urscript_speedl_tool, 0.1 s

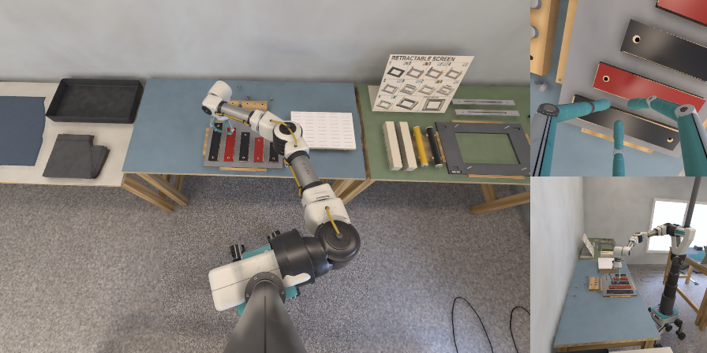R -219 1051 671, -11 99 3, -22 0 -97, 30, tips 0 -21 199, 19 11 199, -19 11 200. Base. Camera 1133, 0 93 36, 100 0 0

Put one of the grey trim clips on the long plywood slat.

speedl(in_tool([0.000, 0.000, 0.000, 0.00, 0.00, 0.00]), a=5)
rq_move(211)
set_thumb([0.000, 0.000, 0.000])
set_index([0.000, 0.000, 0.000])
set_middle([0.000, 0.000, 0.000])
set_base([0.113, 0.082, -0.10])
